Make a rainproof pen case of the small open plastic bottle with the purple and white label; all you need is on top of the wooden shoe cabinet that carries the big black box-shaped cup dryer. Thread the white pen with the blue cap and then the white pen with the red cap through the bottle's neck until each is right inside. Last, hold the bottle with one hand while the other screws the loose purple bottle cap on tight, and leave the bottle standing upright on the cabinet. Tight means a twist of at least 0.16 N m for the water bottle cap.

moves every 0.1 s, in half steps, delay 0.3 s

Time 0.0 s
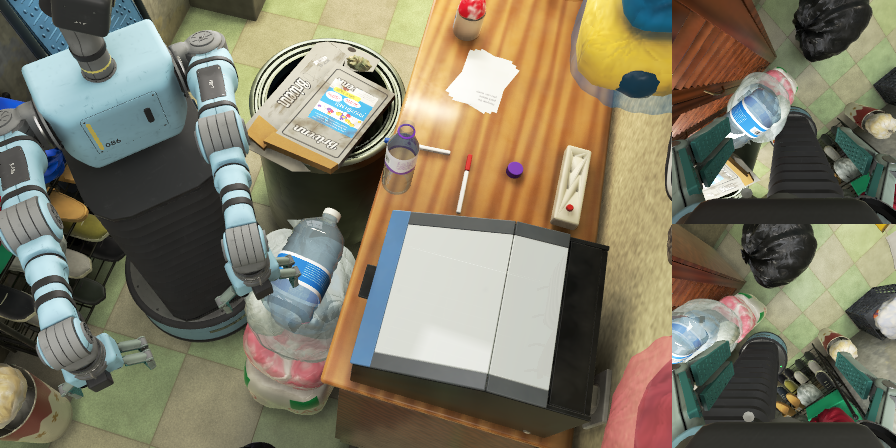C565 R403782307500600500412500452120e375735359 L467782346500600500412500452120e452735403

hold
R500496500 L500496500
R500486500e500486500 L500486500e500486500
R500474502e500468502 L500474500e500468502
R500458502e500458500 L500458500e500458500
R500450502e502466496 L500450502e502466496
R500444500e502470494 L500444502e502468496
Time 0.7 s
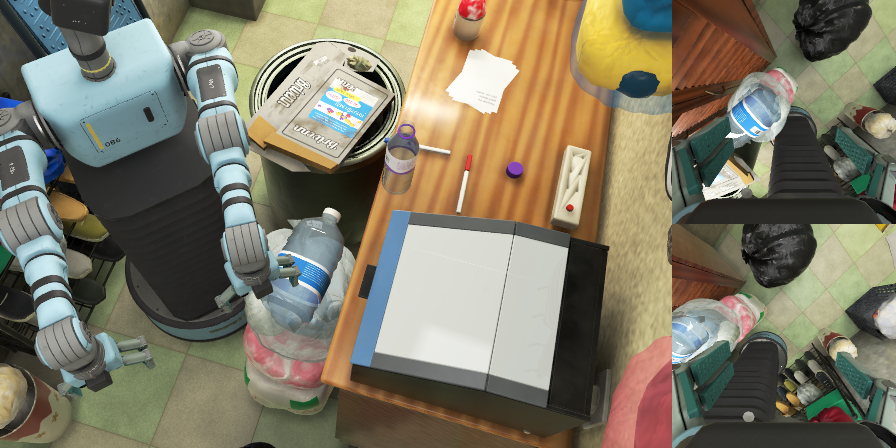C565 R403780307500600500412500452120e375735359 L467780346500600500412500452120e452735403

R500446500e502466496 L500446500e502464496
R500454500e500456500 L500452500e500456500
R500458500e500456500 L500458500e500456500
R500458500e500454500 L500458500e500456500
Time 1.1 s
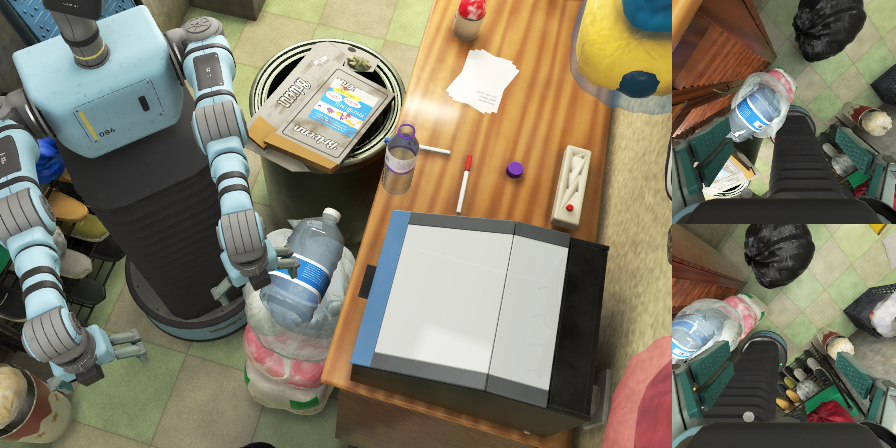C565 R403769307500600500412500452120e375727358 L467769346500600500412500452120e452727403

R500452500e500452500 L500454500e500454500
R500452500e500452500 L500452500e500452500
R500452500e500452500 L500452500e500452500
R500454500e500452500 L500454500e500452500
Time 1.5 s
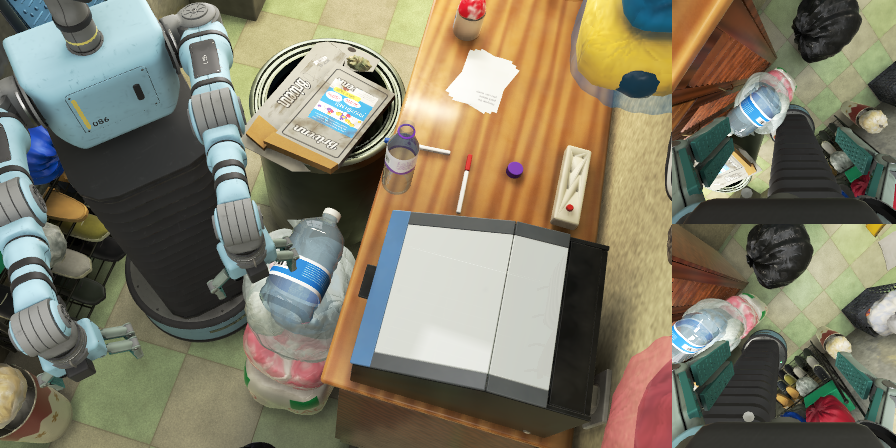C565 R403759307500600500412500452120e375718358 L467759346500600500412500452120e452718403

R500454500e500454500 L500454500e500452500
R500458500e500450502 L500458500e498448502
R500466500e498440506 L500466500e496440504
R500480500e498454504 L500480500e498456504
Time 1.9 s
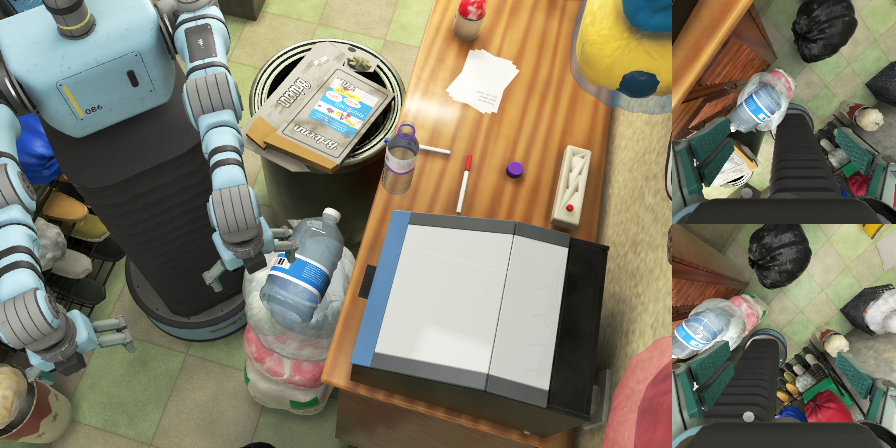C565 R403749307500600500412500452120e375707358 L467749346500600500412500452120e452707403

hold
hold
hold
R500496500
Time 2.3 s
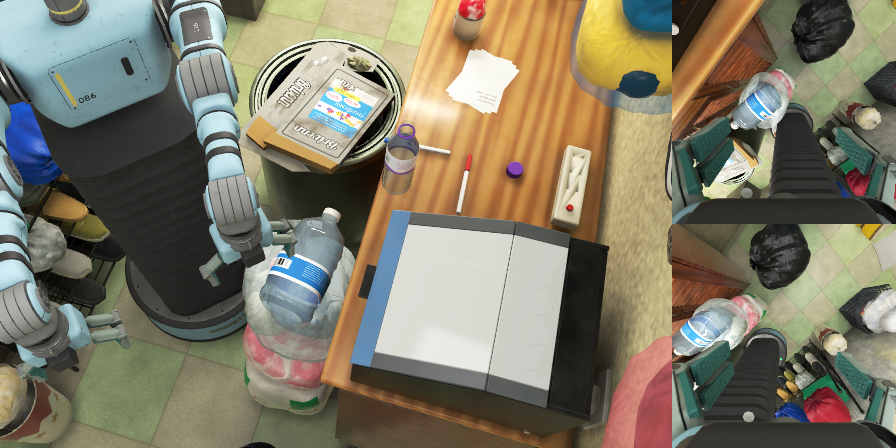C565 R403743307500600500412500452120e375697359 L467743346500600500412500452120e452697403

hold
L502492500498502500460
R500498502 L514478494492508502460e514514498
L532460492484516504460e532538494
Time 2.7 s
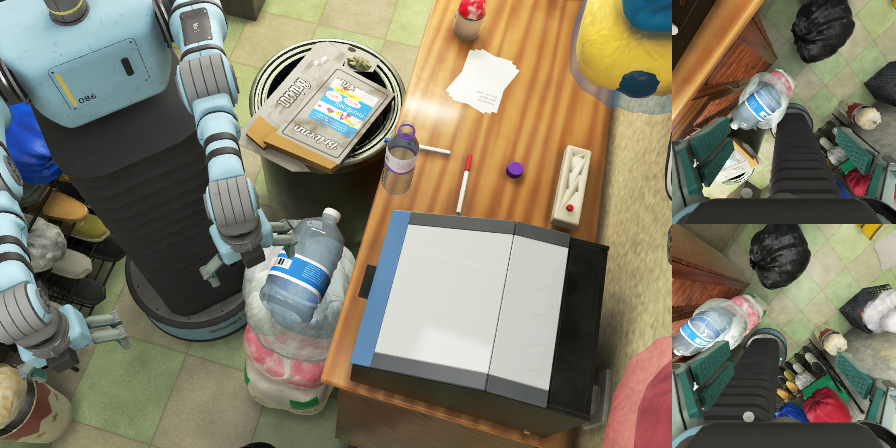C565 R403743307500600500412500452120e375696359 L467744346500600500412500452120e452697403

Re500500500 L560440495474528504460e548536503
L584428499466538502460e562514517
L602420507460542497460e572500527
L612420516456542493468
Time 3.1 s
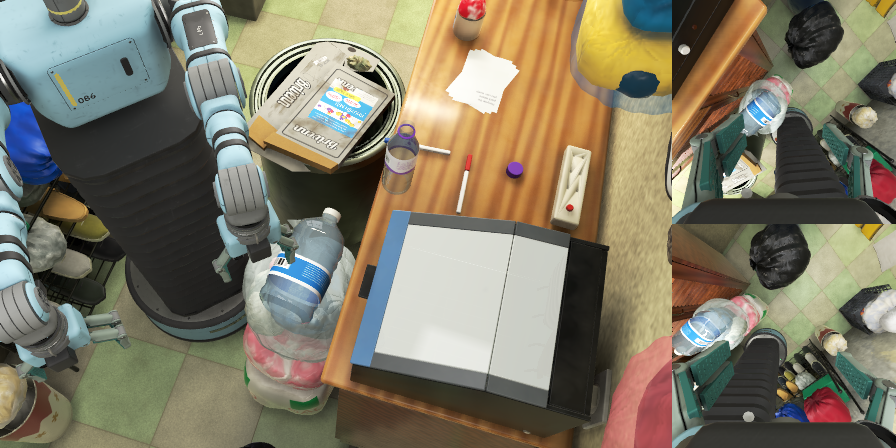C565 R403743307500600500412500452120e375697359 L471738345498600492409495460085e455700403

L618428526456540485500
L621434536456538479500
L619446550460534473500
L619456562464532469500
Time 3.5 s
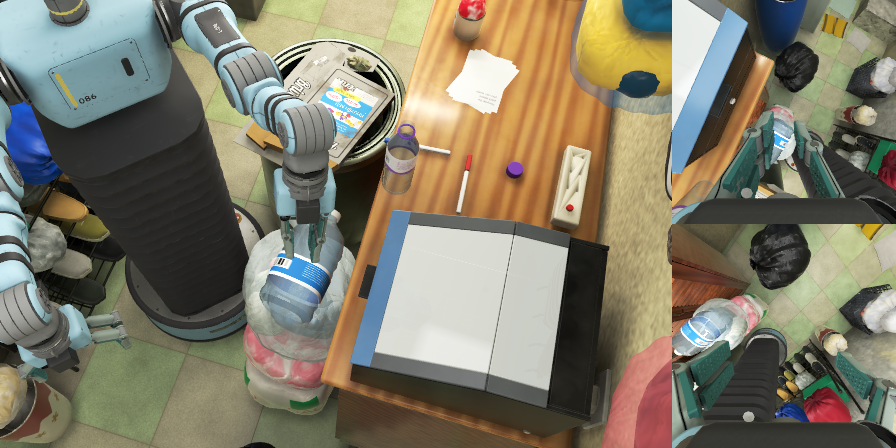C565 R403743307500600500412500452120e375697359 L492722347494594465401490491025e468702408

L615470574470530466500
L611478584475528462500
L607486596481528458500
L597496603487526454500
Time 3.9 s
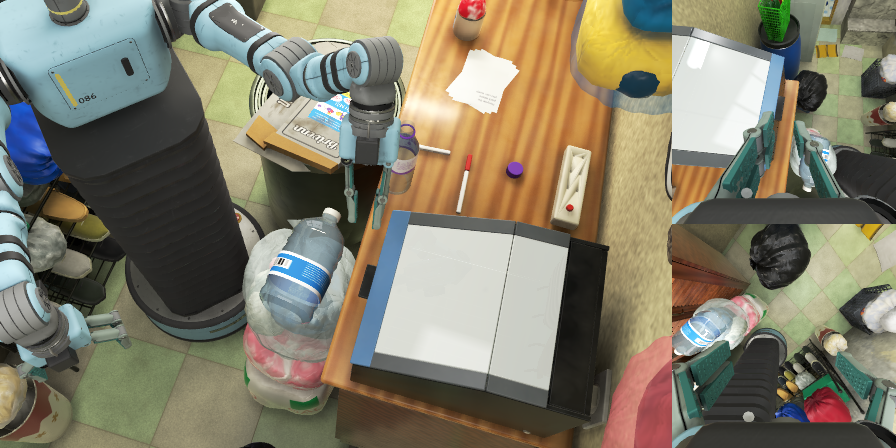C565 R403743307500600500412500452120e375697359 L516711357499582442402509516025e484706418

L586508613493524452500
L574518617501524448500
L562526619511526448500
L548534617519528448500
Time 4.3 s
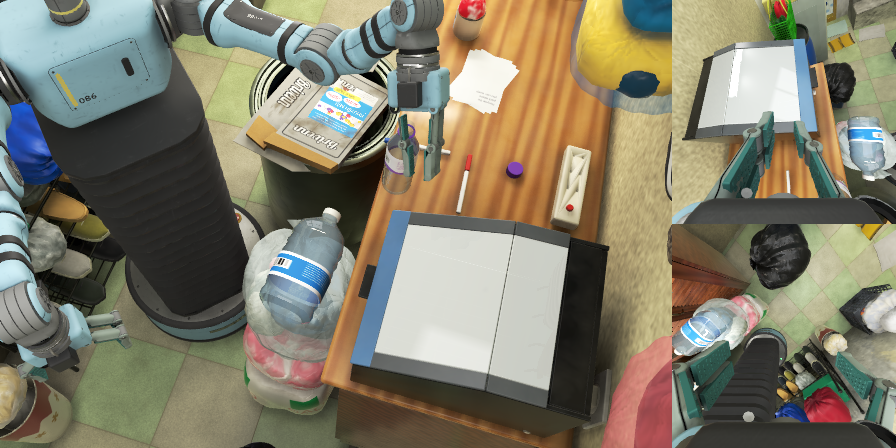C565 R403743307500600500412500452120e375697359 L538709377510572431414541531025e497713433

L530544608527528450500
L515552600533528452500
L499556586539530461500
L487562576544532467500
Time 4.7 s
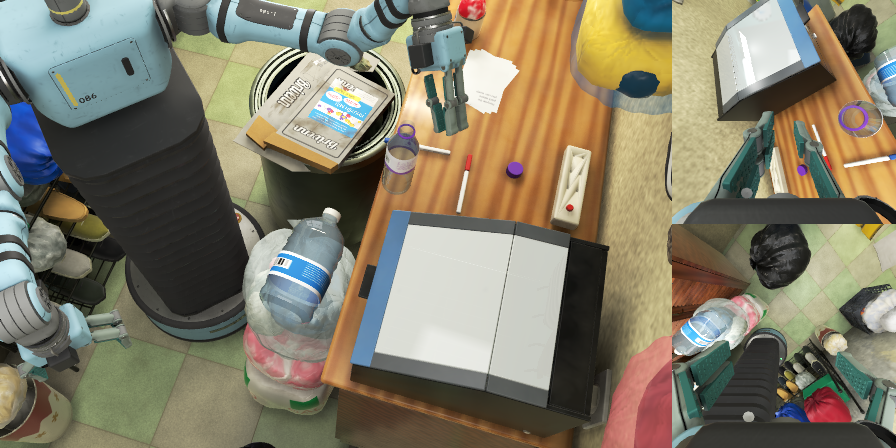C565 R403743307500600500412500452120e375697359 L550715402524571433443566549025e506724452

L475568564548532471500
L465574554550534477500
L455584545552536483500
L447586537550536487500
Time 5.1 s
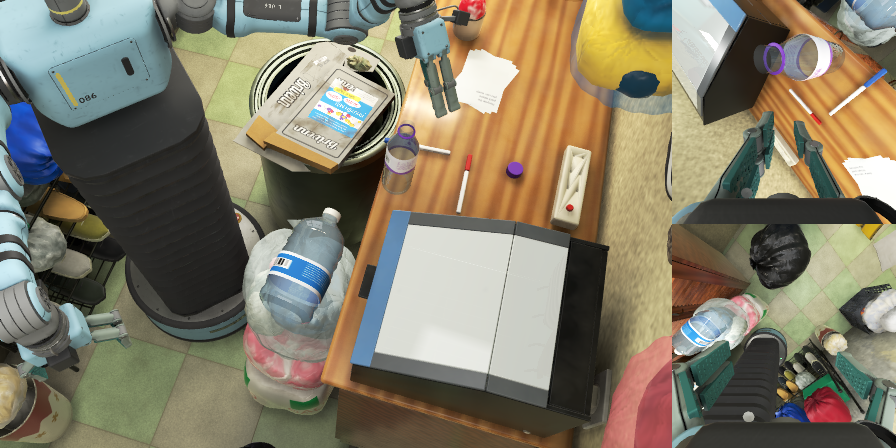C565 R403743307500600500412500452120e375697359 L549727419534578448475561575025e508732471

L440592527548538491500
L442586517540536495500
L452568509528530498500
L466544504516520502500
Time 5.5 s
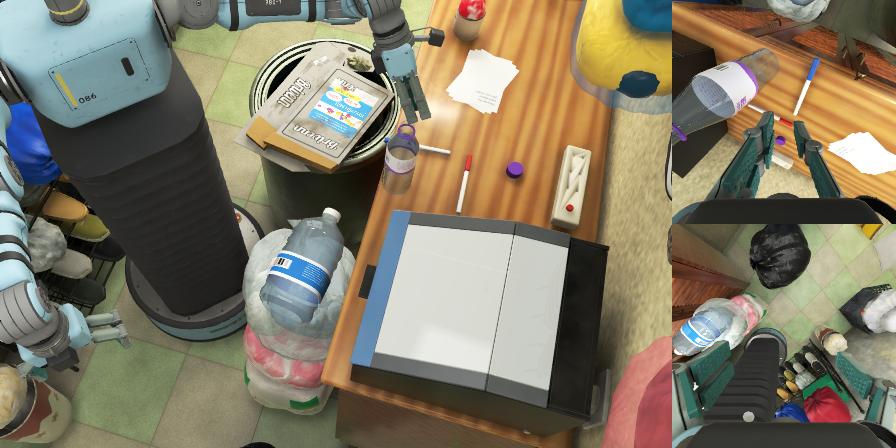C565 R403743307500600500412500452120e375697359 L539744427536588469504532595025e506734485

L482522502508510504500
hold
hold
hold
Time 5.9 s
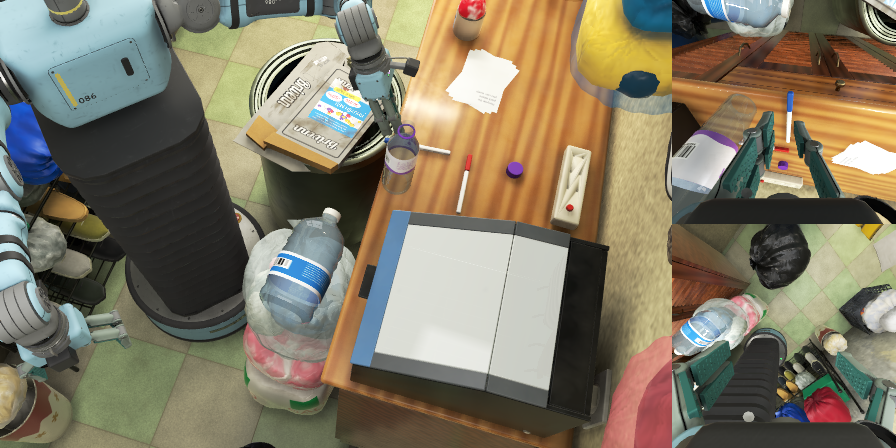C565 R403743307500600500412500452120e375697359 L531757428534591479522514597025e504735491

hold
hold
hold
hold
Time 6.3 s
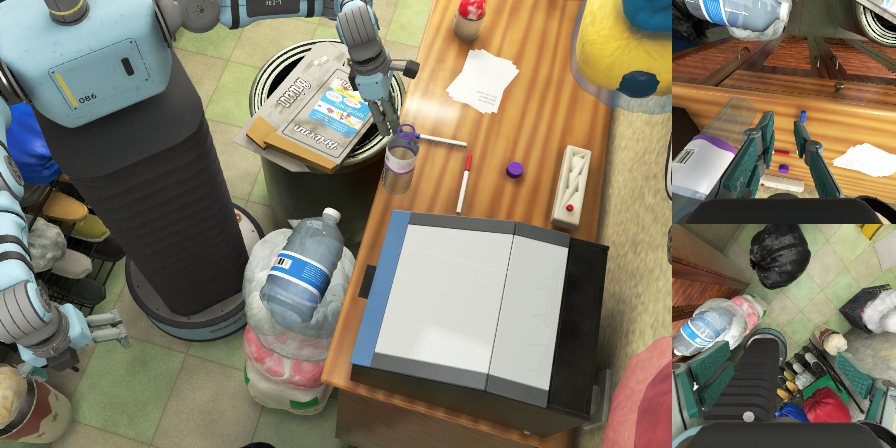C565 R403743307500600500412500452120e375697359 L531757428533592479522514596025e504736491

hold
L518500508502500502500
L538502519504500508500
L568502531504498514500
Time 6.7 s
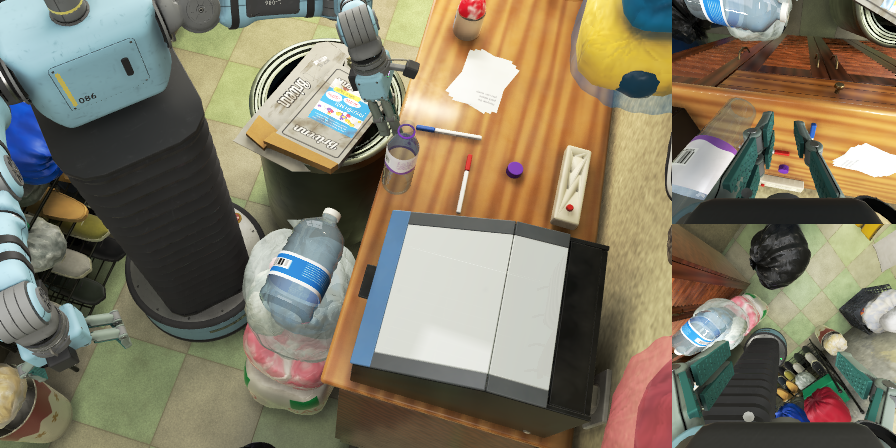C565 R403743307500600500412500452120e375697359 L531757428533592479522514596025e504736491

L583502539504496514500
L573502537502498512500
L550502525500498506500
L526500512
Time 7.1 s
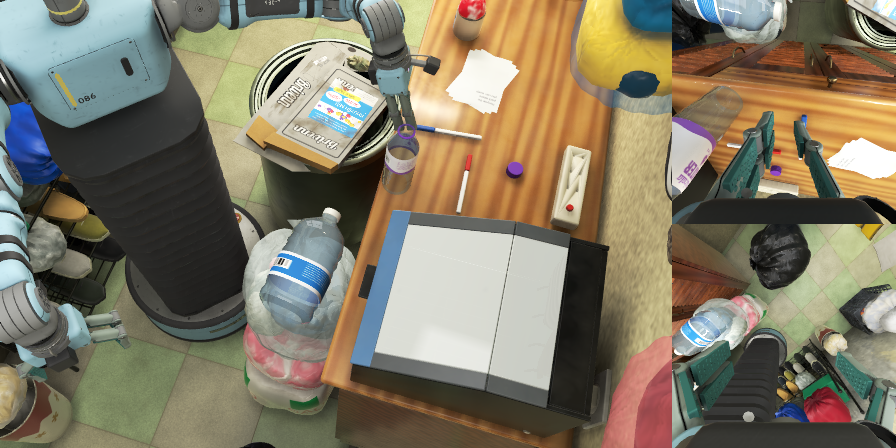C565 R403743307500600500412500452120e375697359 L538757432527594481521513597025e504736490

L508498504502498498500
hold
hold
L500510500
